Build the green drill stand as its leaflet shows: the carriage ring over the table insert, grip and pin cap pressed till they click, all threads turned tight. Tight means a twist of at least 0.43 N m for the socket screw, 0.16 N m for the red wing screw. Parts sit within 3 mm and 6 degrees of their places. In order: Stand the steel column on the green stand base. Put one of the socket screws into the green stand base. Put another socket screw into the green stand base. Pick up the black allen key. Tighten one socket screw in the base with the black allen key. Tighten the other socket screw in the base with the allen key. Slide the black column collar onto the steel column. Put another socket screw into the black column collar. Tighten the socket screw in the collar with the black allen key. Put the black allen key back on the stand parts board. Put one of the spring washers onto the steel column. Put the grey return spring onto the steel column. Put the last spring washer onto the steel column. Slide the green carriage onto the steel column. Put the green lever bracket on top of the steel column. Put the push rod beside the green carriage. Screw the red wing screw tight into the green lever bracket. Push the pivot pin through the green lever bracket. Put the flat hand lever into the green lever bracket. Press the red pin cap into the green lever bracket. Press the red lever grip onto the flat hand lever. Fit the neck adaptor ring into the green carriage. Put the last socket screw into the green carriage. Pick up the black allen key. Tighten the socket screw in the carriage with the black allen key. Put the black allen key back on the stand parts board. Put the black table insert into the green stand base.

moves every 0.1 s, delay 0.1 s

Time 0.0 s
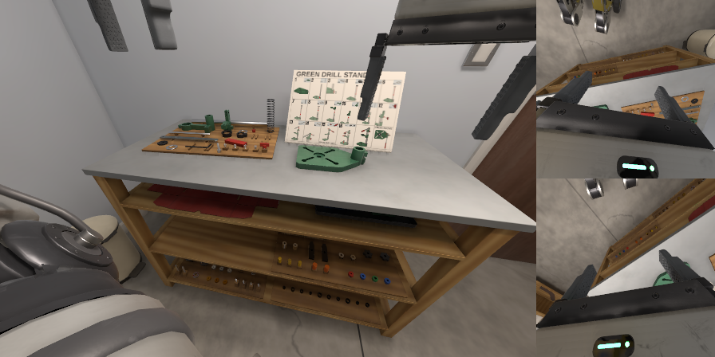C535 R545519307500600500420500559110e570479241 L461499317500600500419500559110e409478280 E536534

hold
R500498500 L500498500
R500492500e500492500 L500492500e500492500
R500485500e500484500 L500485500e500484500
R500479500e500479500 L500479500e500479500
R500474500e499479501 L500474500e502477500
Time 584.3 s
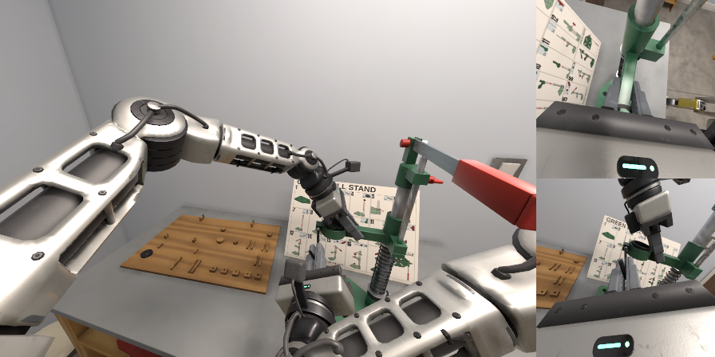C520 R526568329530498595580446474004e572533280 L553568340564575481470501405020e457508318 E522520

R500501502506500518500
R500500502507499524500
R500500501507499524500
R500500501505500516500
hold
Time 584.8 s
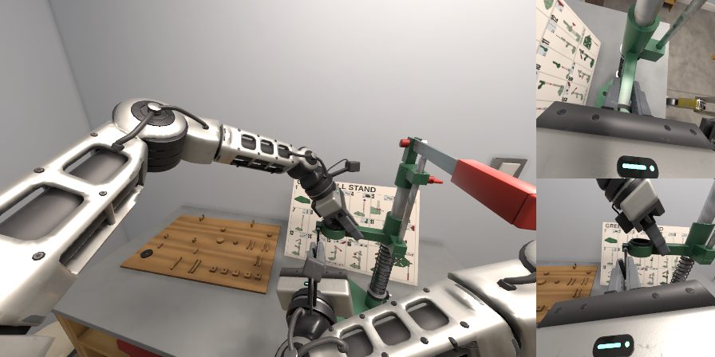C520 R526568330530498595592476470004e575539279 L553568340564575480470501405020e457508318 E522520

hold
R500500500506499521500
R500500501513498542500
R500501501516499551500e511534492
R499500501516499551500
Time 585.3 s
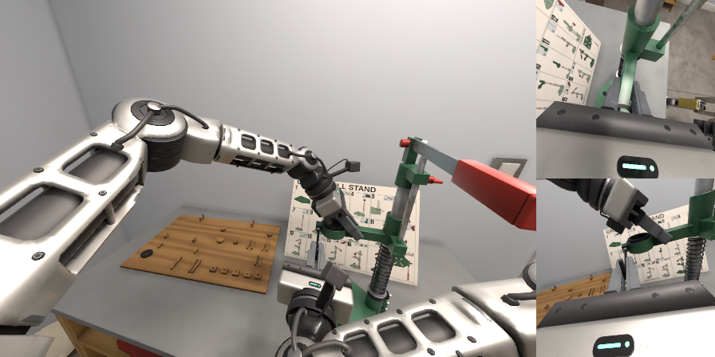C520 R526568330530498595595513471004e578547278 L553568340564575481470501405020e457508318 E522520

R499500500516499551500
R500500500516499551500
R500500500516499551500e503533487
R500500501515499551500
R500500501515499551500
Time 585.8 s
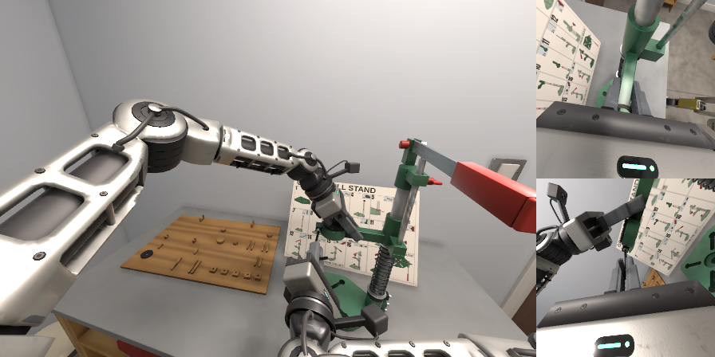C520 R525568330530498595540591489004e581566272 L553569340564574480470501405020e457508318 E522520

R500501500516499551500e497531484
R500501500516499551500
R500500500516499551500
R500500500515499551500e492527483
R500500500515499551500
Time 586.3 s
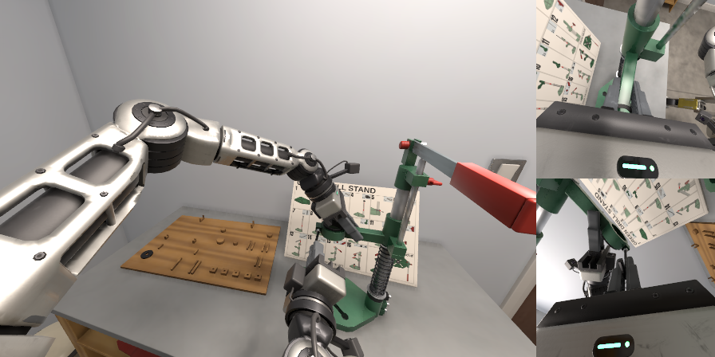C520 R525568330530497595449584519004e578584263 L553569340564574480470501405020e457508318 E522520

R500501500515499551500e489524483
R500501500516499551500
R500501500516499551500e486521482
R500501500515498551500
R500501500515498551500e484518481
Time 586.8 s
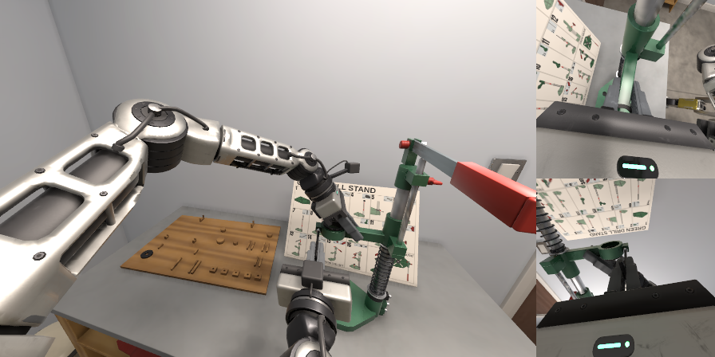C520 R526568330531497595405500531004e571596253 L553569340564574481470501405020e457508318 E522520

R500501500515499551500
R500501500515499551500e481516482
R500501500515498552500
R500502500515498552500e480512483
R499502500515499551500
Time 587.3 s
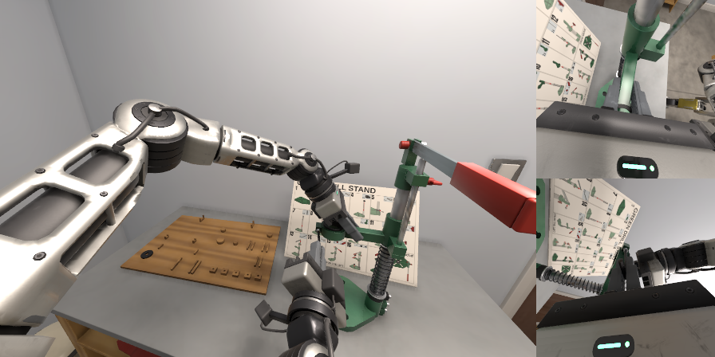C520 R526568330530498595448416514004e562606243 L553569340564574481470501405020e457508318 E522520

R499502501515499551500e477509483
R499502500514499548500
R499501500509499530500
R499501500503500511500
hold
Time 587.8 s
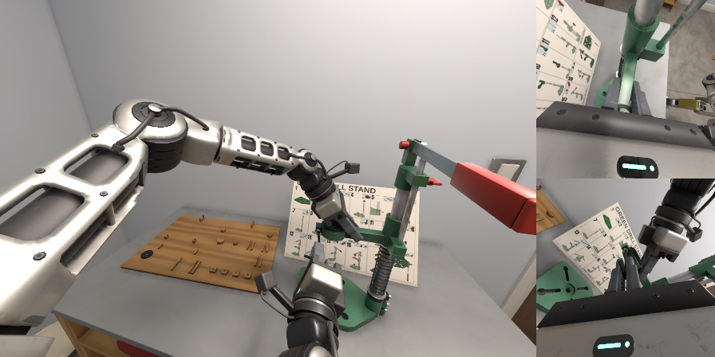C520 R526568330530497595528405488004e551610234 L553569340564574481470501405020e457508318 E522520

hold
R499501497498499497500e504500502
R498501495496500492500
R498501496491500476500
R499498499487500459500e519493514
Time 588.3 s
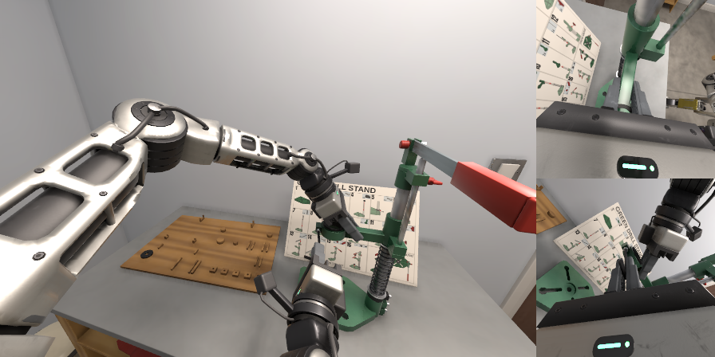C520 R526569329530498595519402492004e553610235 L553569340564575481470501405020e457508318 E522520

R500498500485501451500
R500499500485501449500e522488519
R499500500484501449500
R500499500484501450500e520486520
R499499500484501450500
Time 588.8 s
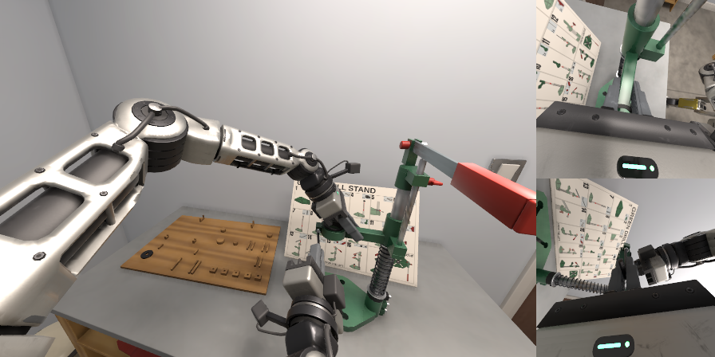C520 R525568329530498595441421517004e562605243 L553569340564575481470501405020e457508318 E522520

R500499501484501450500e518483520
R500500501484501449500
R499500500484501449500e516480519
R499500500484501450500
R500500500484501450500e513478519
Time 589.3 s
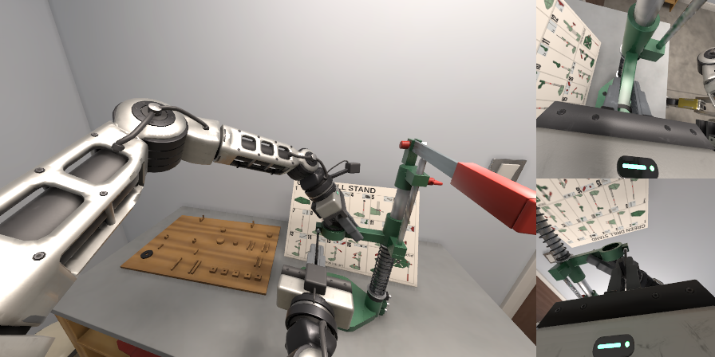C520 R525568329530498595405508530004e572596253 L553569340564575481470501405020e457508318 E522520

R500500500484501450500
R500500501484501449500e511474519
R499500501484501449500
R500500500484501450500e507472518
R500500500484501450500
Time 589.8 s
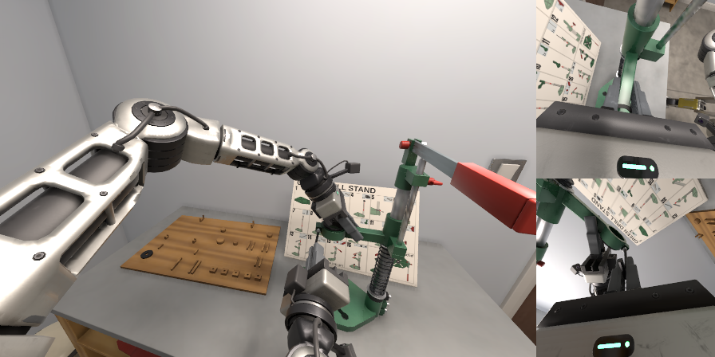C520 R525568329530498595455588516004e578583263 L553569340564575481470501405020e457508318 E522520

R500500500484501450500
R500500500484501450500e502468516
R500500500484501449500
R500500500484501449500
R500501500484501450500e496467513
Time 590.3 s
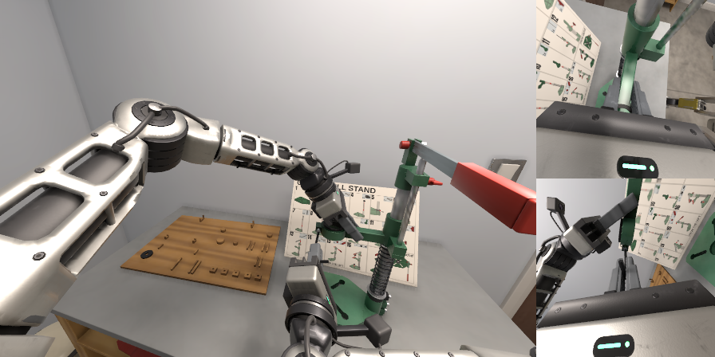C520 R525569329530498595545588488004e581567272 L553569340564575481470501405020e457508318 E522520

R500500500484501450500
R500500500484501450500
R500500500484501450500e490463510
R500500500484501450500
R501499500484501450500
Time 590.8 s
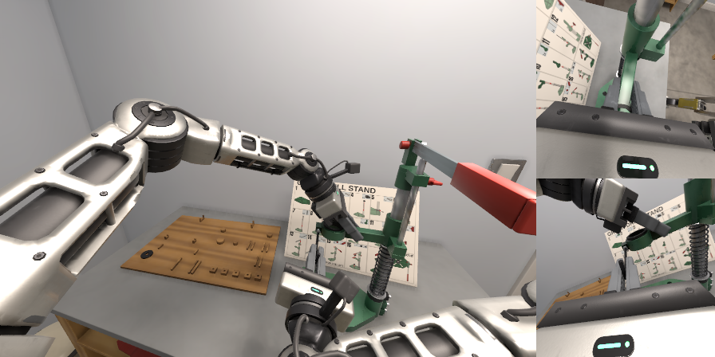C520 R525569329530498595595509471004e578548278 L553569340564575481470501405020e457508318 E522520

R501499500485501453500
R501500503491501471500
R501500505
R501500504502500508500
R501500502505499518500
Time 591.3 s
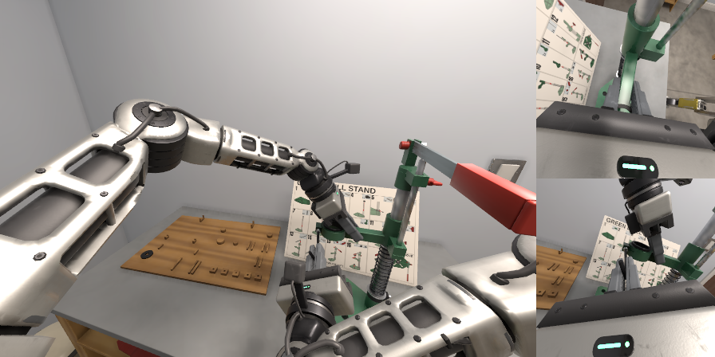C520 R526569330530498595579446473004e572536280 L553569340564575481470501405020e457508318 E522520

R501500502508499524500
R500500501508500525500
R500500501505500517500
hold
hold
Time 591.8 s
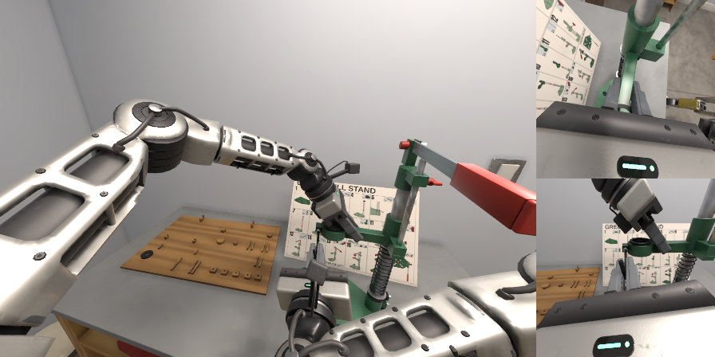C520 R526569330531498595593479470004e576543279 L553569340564575481470501405020e457508318 E522520

R500501501507499522500
R499501501513499543500
R500500500516499551500e509533492
R499500500516499551500
R500500500516499551500
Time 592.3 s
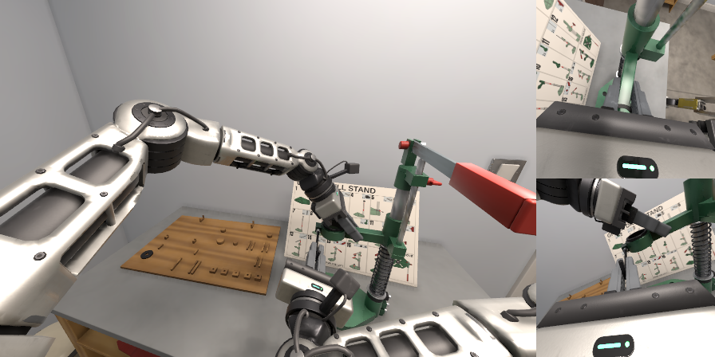C520 R526569330530498595591532472004e579553277 L553569340564574480470501405020e457508318 E522520

R500500501516499551500
R500500501516498551500e502534486
R500500500515499551500
R500500500515499551500e497531485
R500500500516499551500
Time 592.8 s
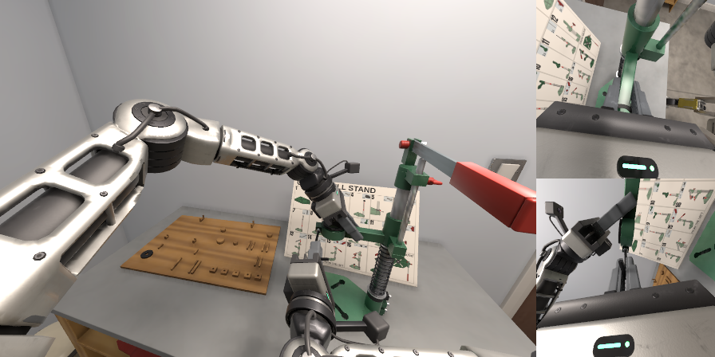C520 R525568330530498595514599497004e580575268 L553569340564574480470501405020e457508318 E522520

R500500500516499551500e494529483
R500500500516499552500
R500500500515499552500e490527483
R500501500515499551500
R500501500516499551500e488523483
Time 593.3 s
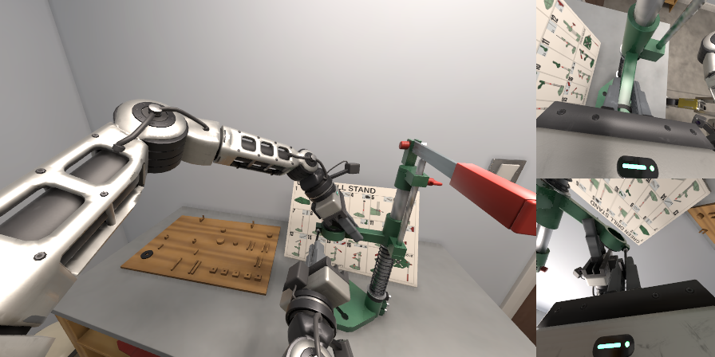C520 R526568330530498595434572522004e577587260 L553569340564574481470501405020e457508318 E522520

R500501500516499551500
R500501500515499551500
R500501500515498551500e484519482
R500501500515498552500
R500501500515499552500e482516482
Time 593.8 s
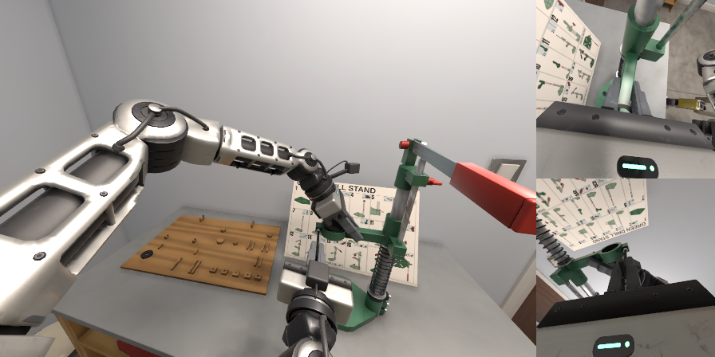C520 R526568330530497595406481529004e569599250 L553569340564574481470501405020e457508318 E522520

R500501500515499551500
R500502500515499551500e480513482
R500502500515499552500
R500502500515499552500e478511483
R499502500515499551500
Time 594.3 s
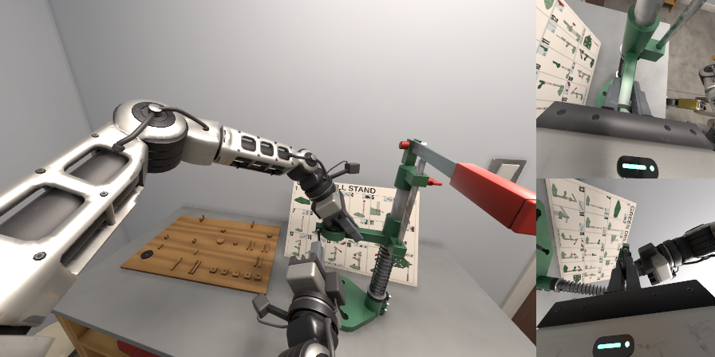C520 R526568330530498595465407509004e558607240 L553569340564574481470501405020e457508318 E522520

R499502500514499548500e483506488
R499501500509499530500
R500501501503499511500
hold
hold
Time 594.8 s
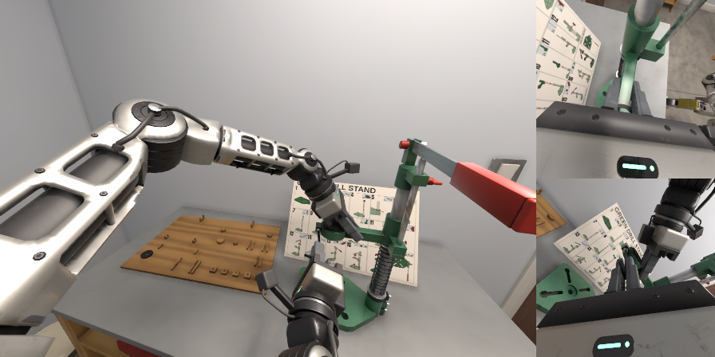C520 R526568330530497595528405488004e552610235 L553569340564574481470501405020e457508318 E522520

R498501497498500498500
R497501494496500492500e504499502
R498501495491500475500e512496508
R499499499487501458500e519493515
R500498500485501451500
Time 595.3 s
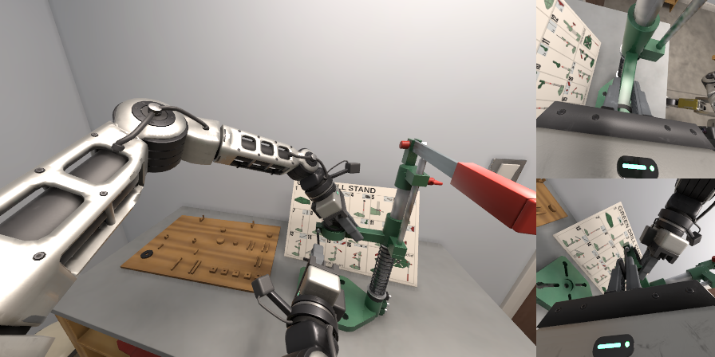C520 R525569329530498595511401495004e554609236 L553569340564575481470501405020e457508318 E522520

R500499500484501450500e521489519
R500499500484501449500
R500499501484501449500e519486519
R499499501484501450500
R499499500484501450500e518483519
